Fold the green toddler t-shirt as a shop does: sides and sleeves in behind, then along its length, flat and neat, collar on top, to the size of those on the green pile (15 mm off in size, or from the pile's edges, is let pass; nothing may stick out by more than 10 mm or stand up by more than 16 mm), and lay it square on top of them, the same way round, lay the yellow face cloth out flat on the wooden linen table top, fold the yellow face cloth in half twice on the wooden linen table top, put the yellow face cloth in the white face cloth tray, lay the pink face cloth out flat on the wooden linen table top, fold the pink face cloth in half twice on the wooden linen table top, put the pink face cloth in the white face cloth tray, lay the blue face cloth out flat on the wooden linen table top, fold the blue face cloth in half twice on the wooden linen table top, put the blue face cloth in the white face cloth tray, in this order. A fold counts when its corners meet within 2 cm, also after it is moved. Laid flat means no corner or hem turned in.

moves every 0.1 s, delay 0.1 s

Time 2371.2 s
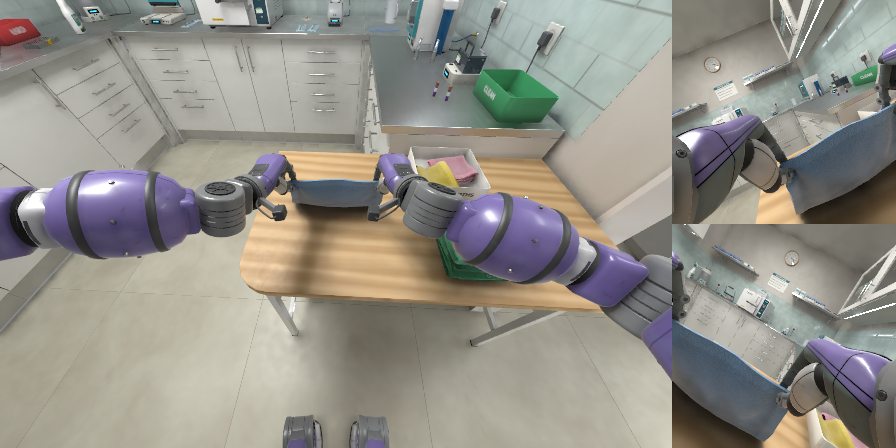C551 R520591353487585550496449586000t514540623i516557625m507545563r490543556e594565271 L468591354525584548493551415000t515460623i516444624m506455563r490457556e389540278 E500552

R500518476499500500500 L500518475499500500500e496508492
R500517477 L500517476
R500517477499500499500 L500517477499500500500
R500519476e504506489 L500519476498500500500
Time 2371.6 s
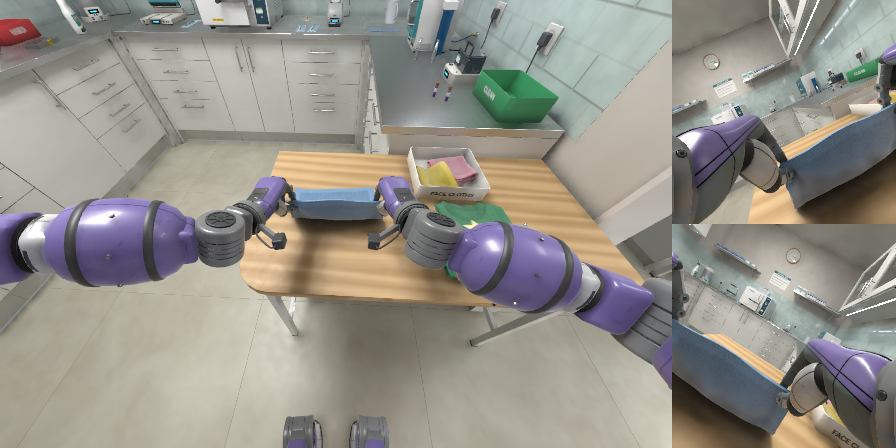C551 R520600343487586549496450586000t514540623i516557625m507545563r490543556e596570264 L468600343525585547493550414000t515460623i516444624m506455563r490457556e387546274 E500552

R500518476498500500500 L500517476
R500517477 L500517477499500501500
R500516477 L500516477499501501500e498507494
R500515477499500500500 L500516478e498506494
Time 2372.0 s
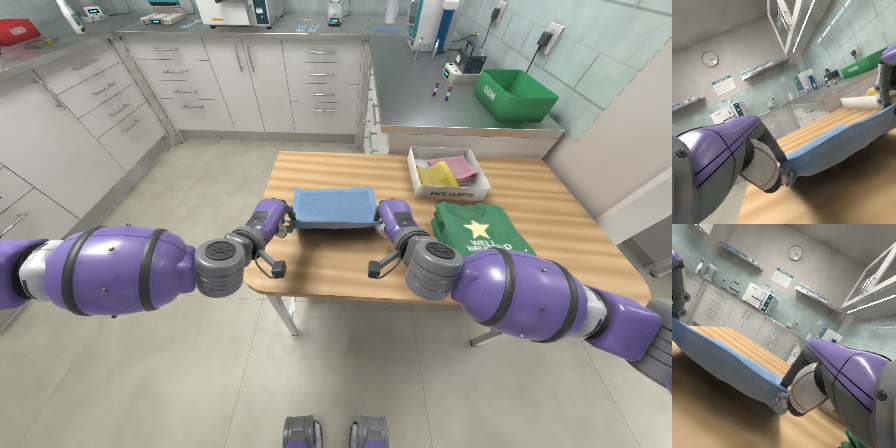C551 R520606334487587548496451587000t514540623i516557625m507545563r490543556e597571260 L468605334525585546492549413000t515460623i516444624m506455563r490457556e386549271 E500552

R500514479 L500514479499500500500e499507494
R499513481499500500500 L500513480
R500512482 L500512482498500500500
R500511483499500500500 L500511483
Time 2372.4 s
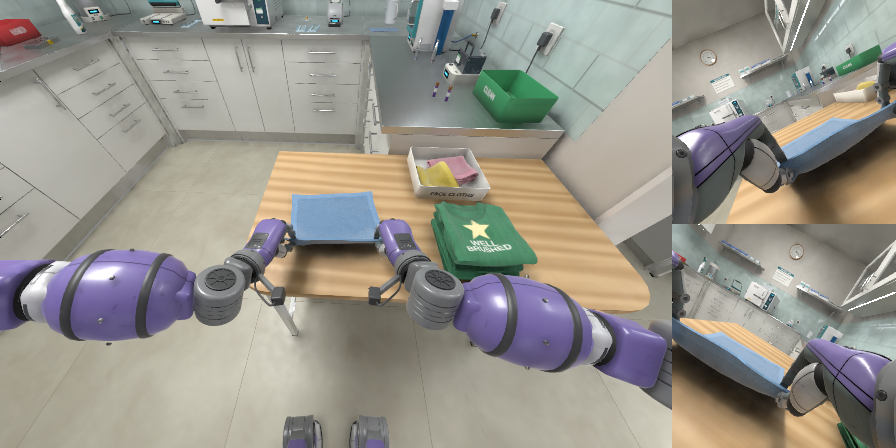C551 R520612325487587547496452588000t514540623i516557625m507545563r490543556e598573255 L467612325525586545492548412000t515460623i516444624m506455563r490457556e385552269 E500552

R500510484 L500509485
R500509486 L500509486
R500507488 L500507488
R500507489 L500507488
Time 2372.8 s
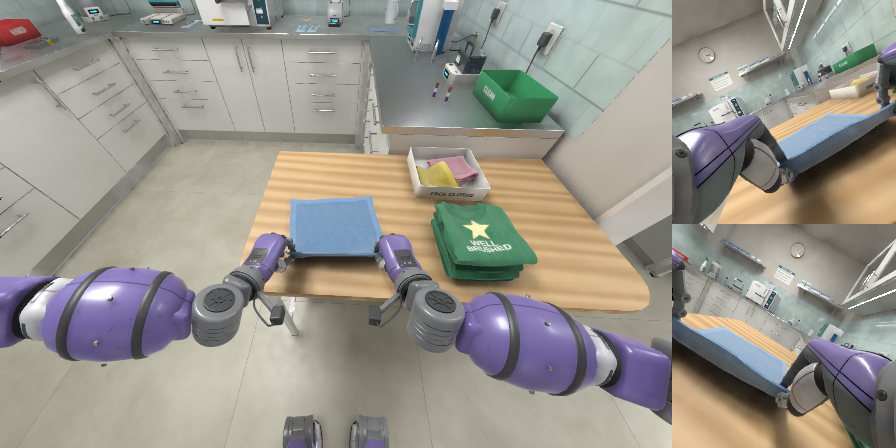C551 R520616318487588546496453588000t514540623i516557625m507545563r490543556e599575250 L467616318525587543492546412000t515460623i516444624m506455563r490457556e385556266 E500552

R500506490e501501497 L500506490
R500505491 L500506491e501503499
R500504492 L500504492e501502500
R500503495 L500502495
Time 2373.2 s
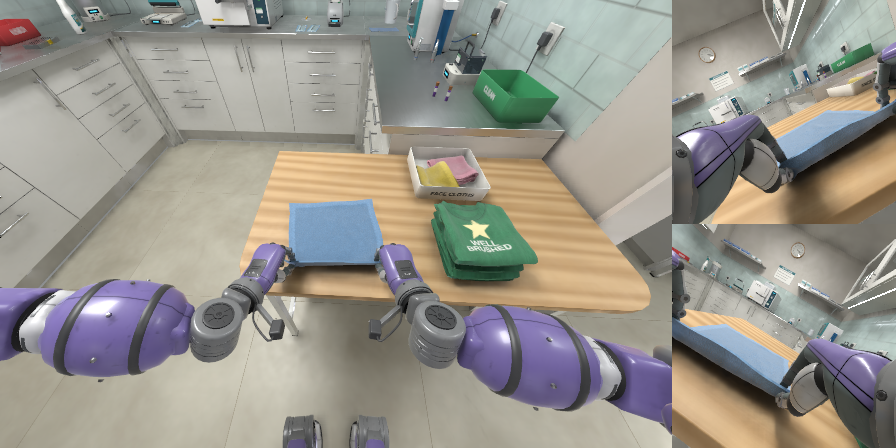C551 R520618314487588546496453588000t514540623i516557625m507545563r490543556e599576249 L467618315525587543492546412000t515460623i516444624m506455563r490457556e385557265 E500552

hold
hold
hold
R500500500 L500500499
R500500499t503510497i502486495m500500502r500499502 Lt502486495
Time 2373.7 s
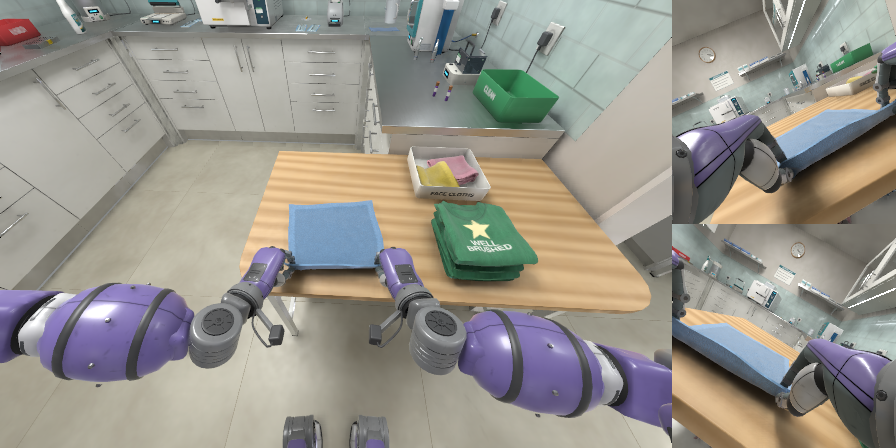C551 R520619313487588546496453588000t514540623i516557625m507545563r490543556e599576248 L467619313525587543492546412000t515460623i516444624m506455563r490457556e385557265 E500552

R500500498t502501499i501495498m500500504r500499505 L500501498t501491497i502510496m500500502r500501502
R500501497t502494501i500502500m500499509r500497507 L500501498t500501500i500501499m500503505r500501505
Rt501492501i499505500r500498507 L500501498t500507502i499496501m500501509r500503507
R500500498t501493501r500499505 L500500498t500509502i499494501r500502507
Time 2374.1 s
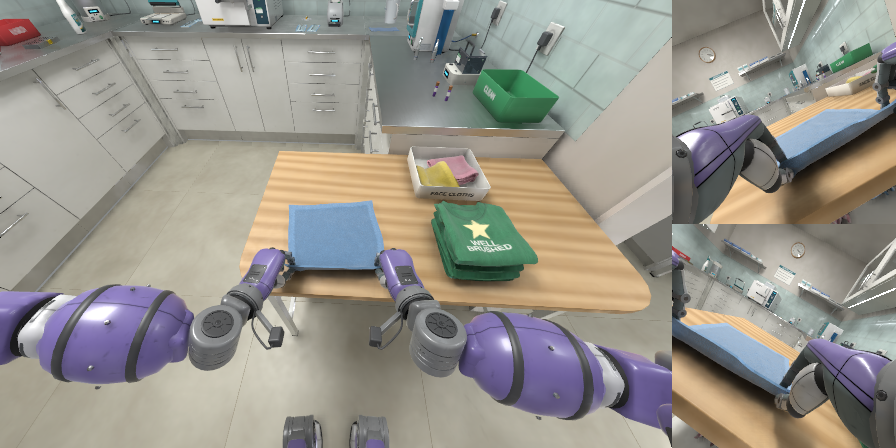C551 R520619312487588546496453588000t515537623i516557625m507544570r490540562e599576248 L467619313525587543492546412000t515461623i516443624m506457567r490458559e385557264 E500552

R500500498t500494501i499506500m500500502r500500503 L499500497t500511501i499492501m500499505r500501505
R500501497t500497500i499503500m500500502 Lt500504500i500497500r500500503
Rt500496500i500505500 L500501498t500505500i500496500m500500502
R500500497t500498500i500502500 L500501498t500502500
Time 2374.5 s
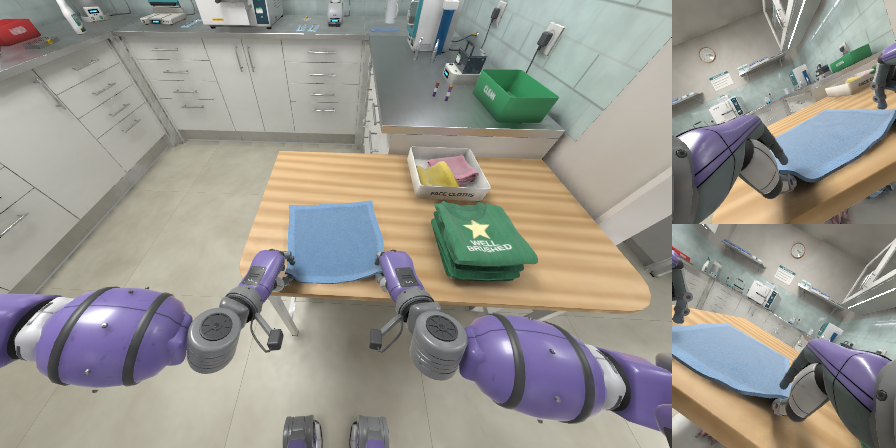C551 R520619311487588546496453588009t515530624i515564625m507544574r490540566e599576247 L467619312525587543492546412009t515470624i516436625m507456573r490460566e385558264 E500552

R500499495t500497500i500503500 L500500495t500503500
R500498492i500502500 L500498492i500498500
R500498490 L500497490
R500497491t501498500i500502500 L500496491t500502500i499498500
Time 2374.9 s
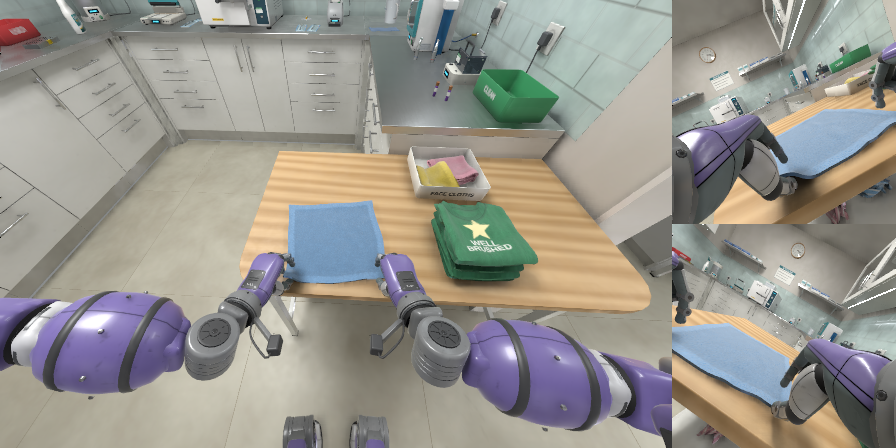C551 R520619309487588546496453588013t515527624i515566625m507544574r490540566e600576246 L467619309525587543492546412013t515473624i516434625m507456574r490460566e384558263 E500552

R500492493t500498500 L500492493
R500486497t500498500i500502500 L500487496t500502500i500498500
R500484499 L500484499e496492500
R500483501499500499500t500497500i500503500 L500483502t500503500i500497500e498491503
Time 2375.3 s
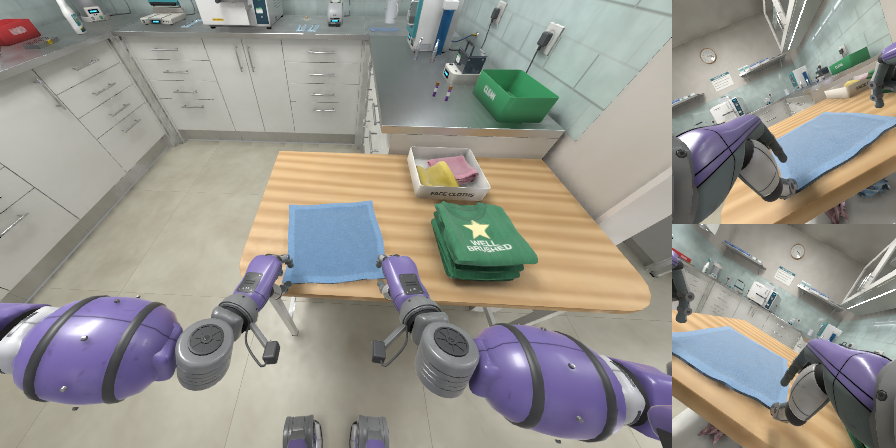C551 R520615307487588546496453588016t515525624i515568625m507544574r490540566e600575245 L467615307525587543492546412016t515475624i515432625m507456574r490460566e383557262 E500552

R499485512495501498500 L502485512496497503500e502491512
R498486524491502498500t500497500i499503500 L504487523491495506500t500503500i499497500e510489523
R496488531488503498500t500498500 L507488530488494507500t500502500i500498500e515487531
R496488531487502497500t500497500i500503500 L507488531487494508500t500503500i500497500
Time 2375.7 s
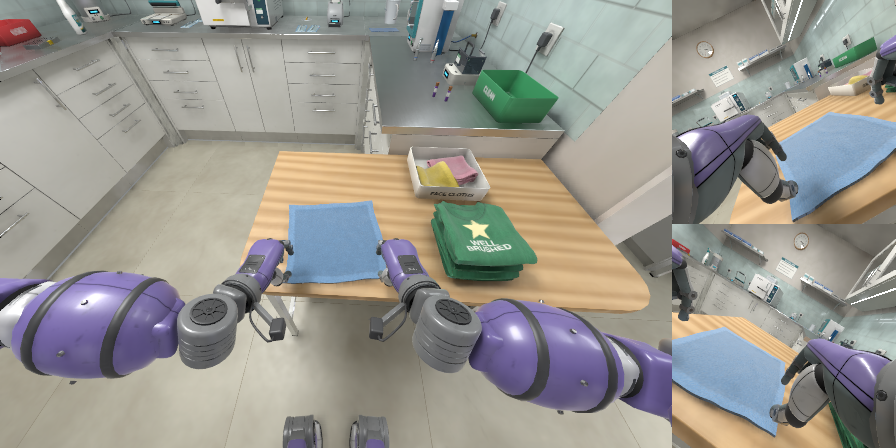C551 R519609313490592539497461592020t515522624i515571625m507544574r490540566e599574251 L468609313519591537493539408021t515478624i515429625m507456574r490460566e384554266 E500552

R496488530486502497500e486492536 L507488530487494508500
R497489529487502497500t500498500i500502500e486490534 L506489529487495507500t500503500i500498500
R498495528488502498500t500498500i500502500 L503496527488497505500i500498500
R499502526489501499500t500497500i500502500 L501502526489499502500t500503500i500498500
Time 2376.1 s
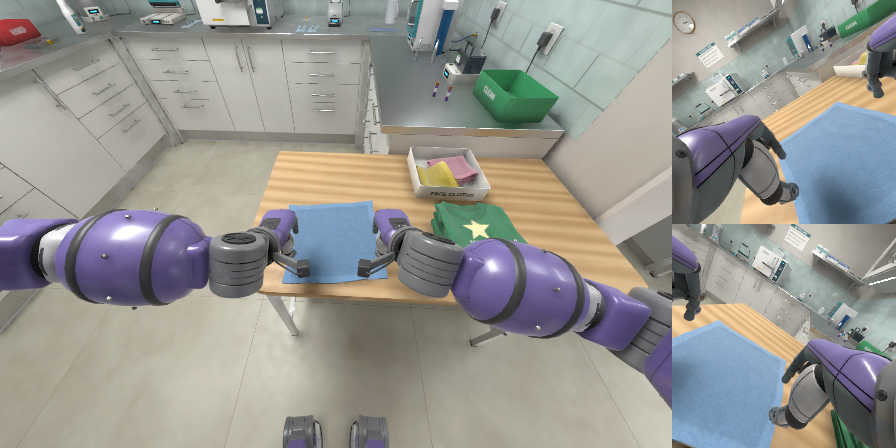C551 R518605324495598521498479598024t515520624i515574625m507544574r490540566e594571265 L470605324507597521498522402025t515481624i515426625m507456574r490460566e392548279 E500552

R500506525490500500500i500502500 L500506525490500501500i500498500
R500507525491500500500t500498500i500502500 L500507525491500500500i500498500e509491511
R500507526491500500500 L500507526491500500500
R500507524491500500500 L500507524491500500500
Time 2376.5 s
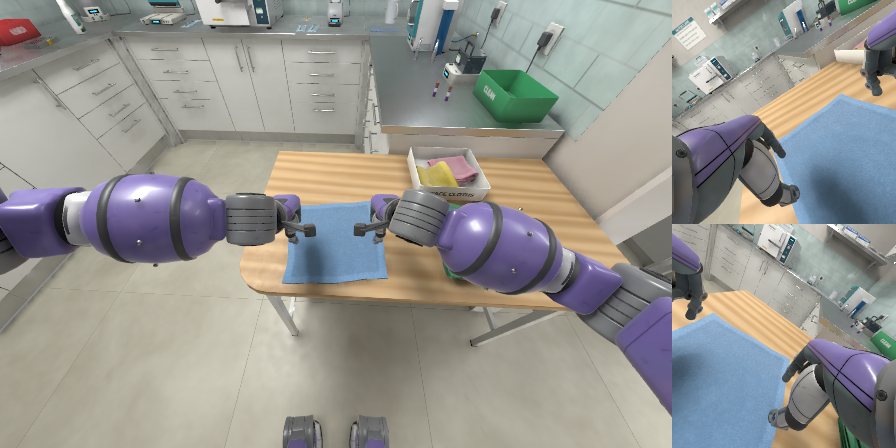C551 R518607334495600507499493600028t515517624i515577625m507544574r490540566e589569272 L470607334505600508498508400028t514483624i515423625m507456574r490460566e396544284 E500552

R500504516494500500500 L500504516494500500500
hold
hold
hold
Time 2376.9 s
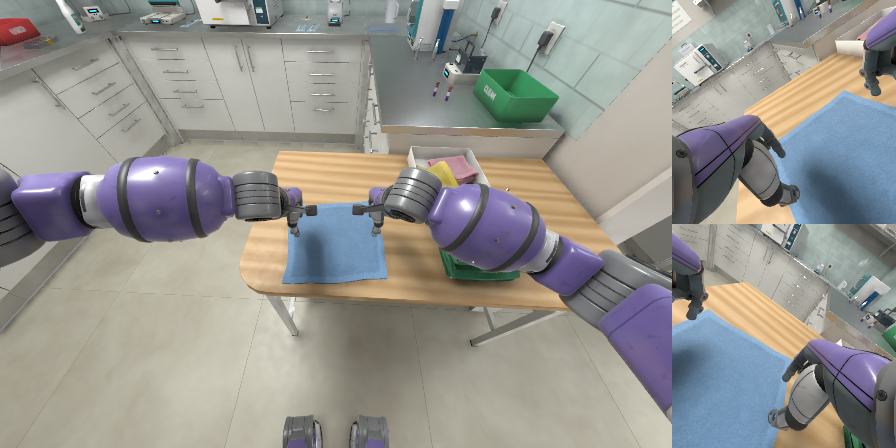C551 R518609339495600500499500600028t515517624i515577625m507544574r490540566e586568276 L470609339505600500498500400029t515483624i515423625m507456574r490460566e399542287 E500552

hold
hold
hold
hold
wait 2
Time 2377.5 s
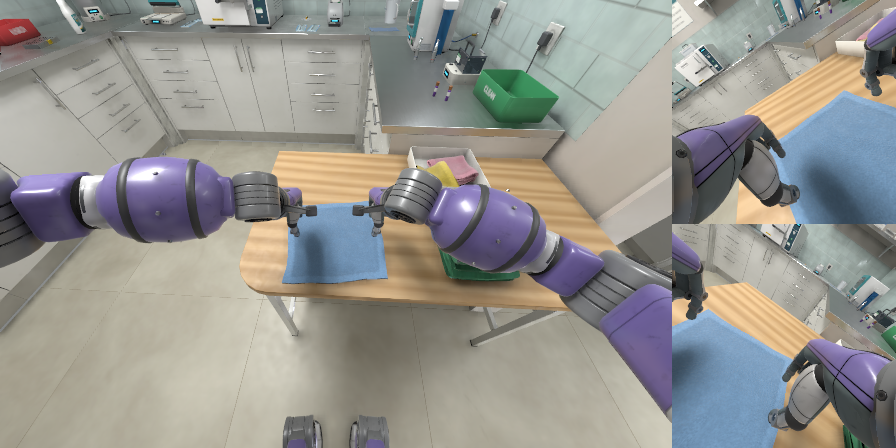C551 R518609339495600500499500600028t515517624i515577625m507544574r490540566e586568276 L470609339505600501498501400029t514483624i515423625m507456574r490460566e399542287 E500552

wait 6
R499505500 L499504498500499500500
R499510499500499500500 L499509497500498500500
R498514498500498500500 L498515495500497501500
R498516498501498500500 L498517495500497501500
R498517499501498500500e499503497 L498518494500497501500
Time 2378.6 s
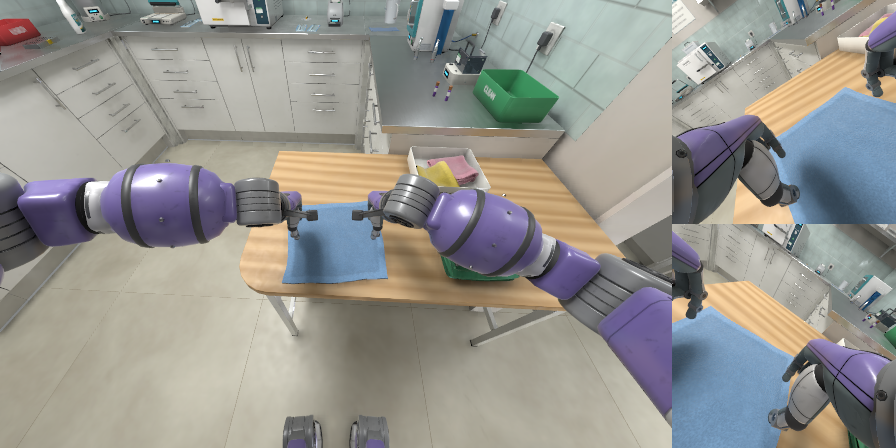C551 R517612339496600500498500600028t515517624i515577625m507544574r490540566e586570275 L470612338505600501500501400029t514483624i515423625m507456574r490460566e399544286 E500552

R498517499 L498517495500497501500
R498515499501499499500 L498515495500497501500
R498513498500499499500 L499513495500497501500
R499507499 L499507497
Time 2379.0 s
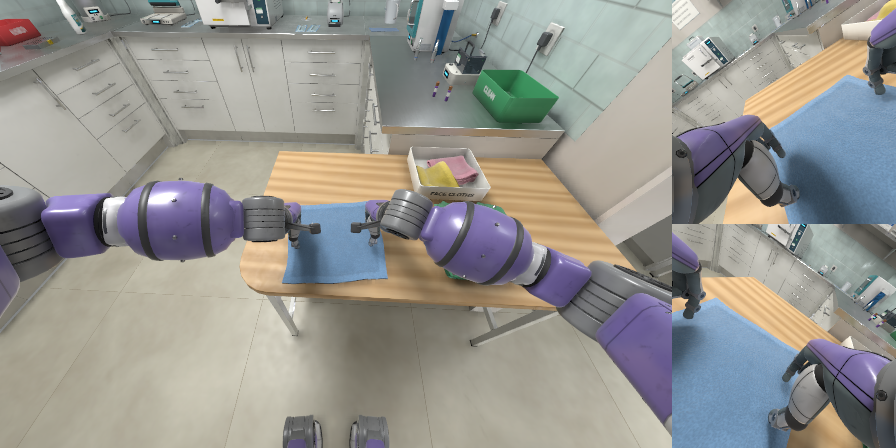C551 R517620338496600501495499600028t515517624i515577625m507544574r490540566e585572274 L469620336503600501505501400029t514483624i515423625m507456574r490460566e400549286 E500552

L500503499
hold
hold
hold
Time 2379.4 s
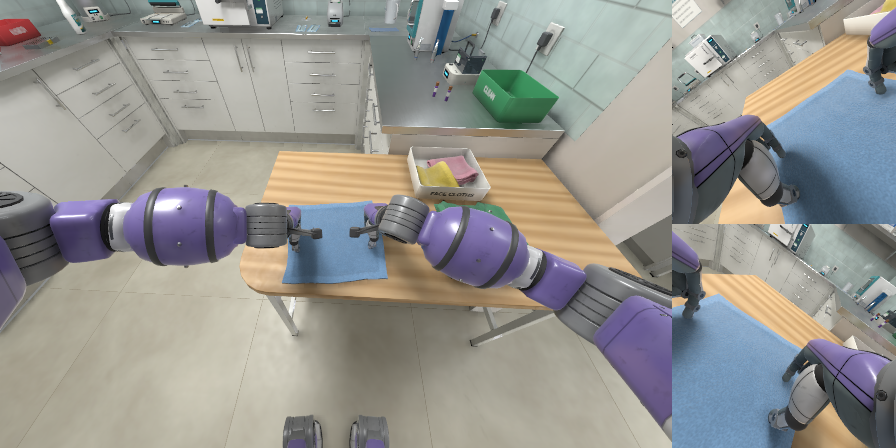C551 R516621338497600501495499600028t515517624i515577625m507544574r490540566e585572273 L469621335503600501506501400029t514483624i515423625m507456574r490460566e400550286 E500552

R500501500 L500501500
R500502500 L500502500
R499503500
R499503500 L500501500
R500503500 L500502500t501501500
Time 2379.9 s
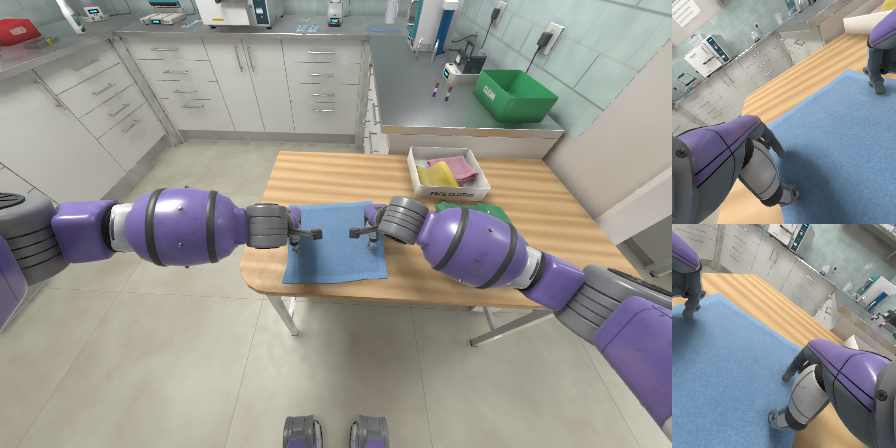C551 R516622338497600501495499600028t514517624i515577625m507544574r490540566e584573273 L469621335503600501506501400029t514483624i515423625m507456574r490460566e401550286 E500552

hold
R500502500t501499500 L500502500
R500503500t501500500 Lt501500500
Rt501505500i500495500 L500502501t501495500i501505500m500500499
Rt501510499i501491499m500500497r500500498 Lt501490499i501510499m500500497r500500497
Rt501514498i501487498r500500497 L500503501t501486498i501513498
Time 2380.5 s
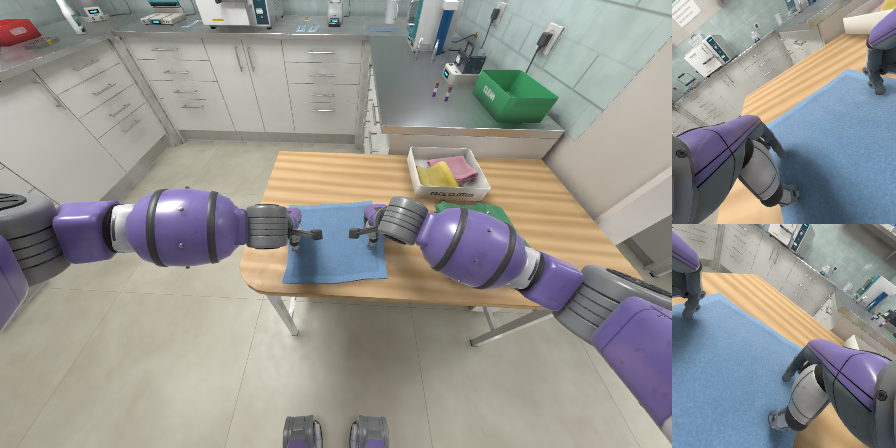C551 R516622338496600501495499600026t515518624i515575625m507544574r490540566e584573273 L469622336503600501506501400026t515482624i515425625m507456574r490460566e401550286 E500552

Rt501513498i501489498m500500497 Lt501487498i501511498m500500497r500500497
R500502501t500507499i500494499m500500497r500500497 Lt500493499i500505499m500500497r500500497
R500502501t500502500i500499500 Lt500498500i500501500
R500502501t500498501i500502501m500500499r500500499 Lt500502501i500498501m500501500r500500499
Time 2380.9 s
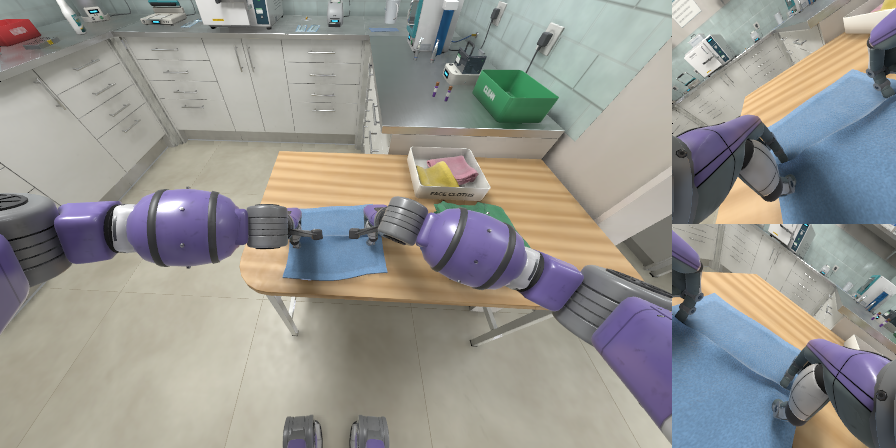C551 R516622338496600501495499600009t516530622i516564624m507544570r490540563e584573273 L469622336503600501506501400008t516469622i516436623m507456570r490460562e401550286 E500552

R500503501t500496501i500504501m499500502r500500503 Lt499505502i499496502m500500502r500500503
Rt500494502i499506502m499500505r500500505 L499502501t500507502i499494502r500500505
Rt500496501i499504501 L499503501t500504501i499497501m500500504
R500503500i499503501m500500503 L499503501t499505501i499497500m500500502
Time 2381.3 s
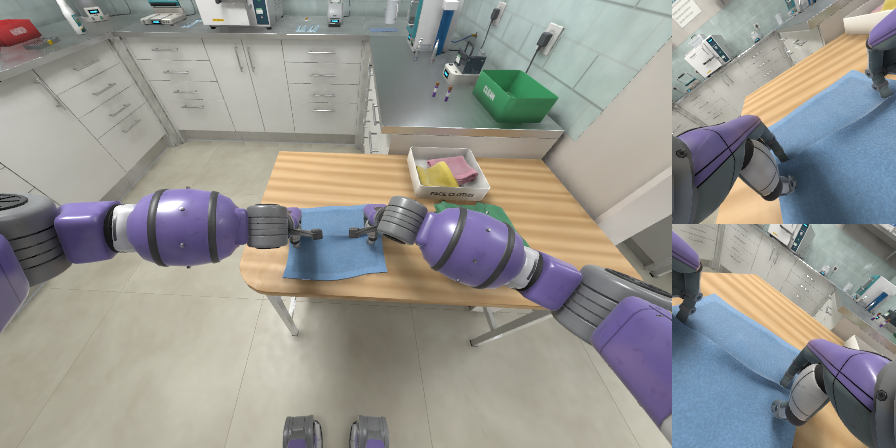C551 R516622339496600501495499600012t515528623i516567625m506543572r490540565e584573274 L469622336503600501506501400012t516471624i516433625m507456571r490460565e401550286 E500552

R500503500t500503500i500497499m501500500r500500499 Lt499502501i499499500m500500503
R500503501t501508499i501492498m500500497r500500497 L500503501500500500500t500497500i500503500m500500501
Rt501513497i501487496 Lt500492498i501508498m500500498r500500497
Rt501512497i501489497m500500497r500500497 Lt501488497i502512497m500500497
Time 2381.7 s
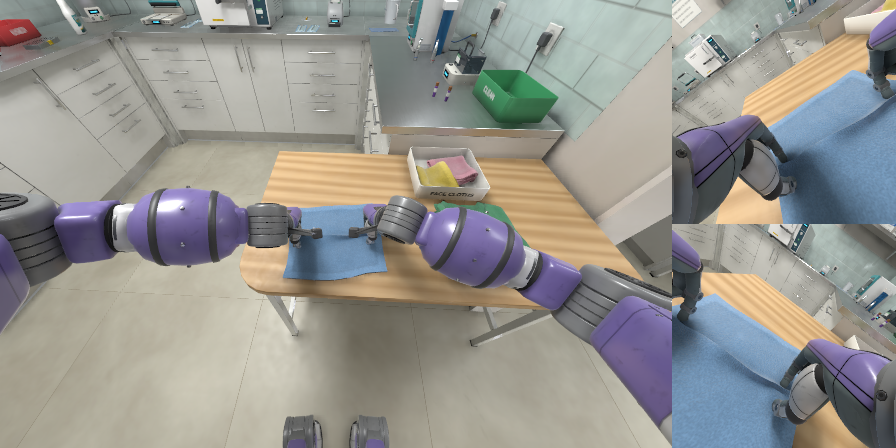C551 R516622339496600501495499600006t515532623i516562624m506543572r490540564e584573274 L469622336503600501506501400012t515472624i515434625m507457574r490460566e401550286 E500552

Rt501508498i501492498m500500497r500500497 Lt501488497i502511497m500500497r500500497
Rt501506499m500500497 Lt501491498i501508498m500500497r500500497
Rm500500497r500500497 L500501500t500494499m500500497
R501503501t500503500i500497500m500500497 Lt500496500i500503500m500500497r500500497
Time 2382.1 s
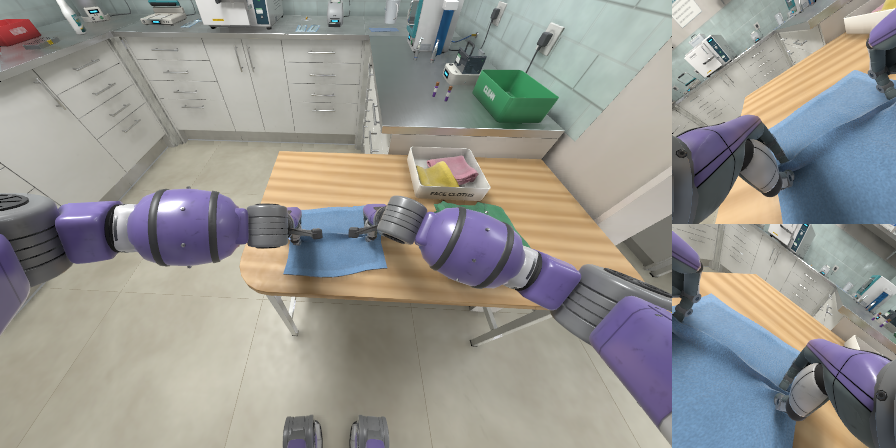C551 R516622339496600501495499600000t516538622i516558623m506543568r490540561e584573274 L469622336503600501506501400000t516463622i517443623m507457569r490460561e401551286 E500552

Rm500500497r500501497 L500503501m500500497r500499497
Rm500500497 Lt500498500m500500497
R501503501500500500500t500502500i500498500m500501498r500501498 Lt500499500i500501500m500500497r500499498
Rt500500501i500500501r500501499 L499503500t500499500i499500500m500499498r500499499
